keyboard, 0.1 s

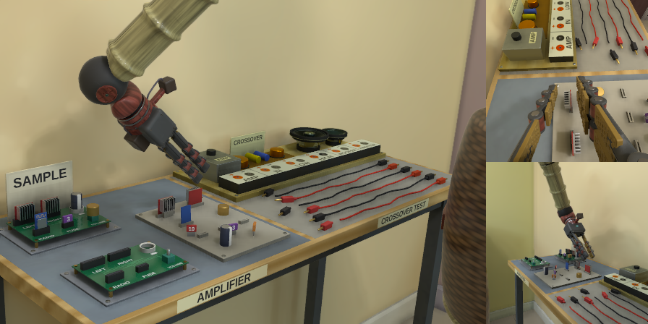R -82 416 1273, 51 69 51, 71 0 -70, 32. Camera 509, 2 30 95, 100 -6 0

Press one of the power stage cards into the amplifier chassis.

> d1 f8 w1
